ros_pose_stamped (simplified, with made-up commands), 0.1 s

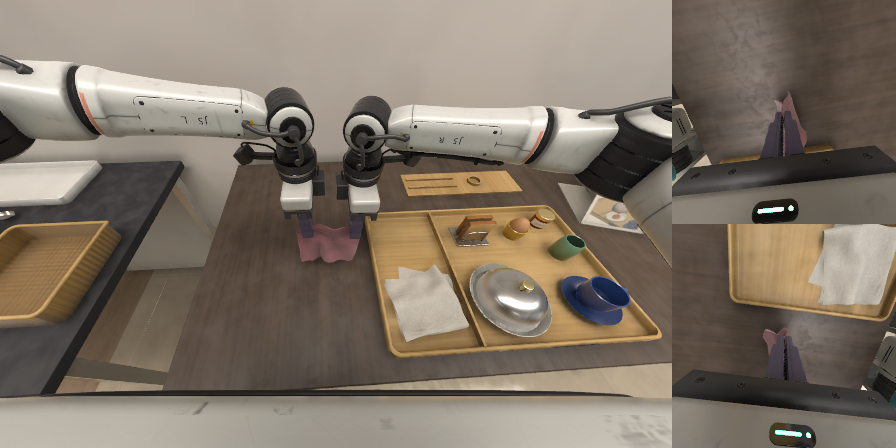R 457 -44 937, 0 1 -100, -100 -4 0, 3. L 452 65 950, 1 0 -100, 100 4 1, 5. Base. Head 0 52. Camera 145 0 1360, 62 0 -78, 0 -100 0
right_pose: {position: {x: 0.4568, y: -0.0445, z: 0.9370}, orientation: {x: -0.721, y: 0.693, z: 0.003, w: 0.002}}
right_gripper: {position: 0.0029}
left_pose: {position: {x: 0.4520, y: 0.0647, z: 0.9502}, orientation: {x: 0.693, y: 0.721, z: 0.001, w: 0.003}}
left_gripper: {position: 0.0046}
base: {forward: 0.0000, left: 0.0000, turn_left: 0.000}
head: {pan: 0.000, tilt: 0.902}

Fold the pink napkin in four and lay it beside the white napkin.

right_pose: {position: {x: 0.4566, y: -0.0454, z: 0.9509}, orientation: {x: -0.722, y: 0.692, z: 0.002, w: -0.001}}
right_gripper: {position: 0.0000}
left_pose: {position: {x: 0.4519, y: 0.0646, z: 0.9640}, orientation: {x: 0.693, y: 0.721, z: 0.001, w: 0.001}}
left_gripper: {position: 0.0013}
head: {pan: 0.003, tilt: 0.901}
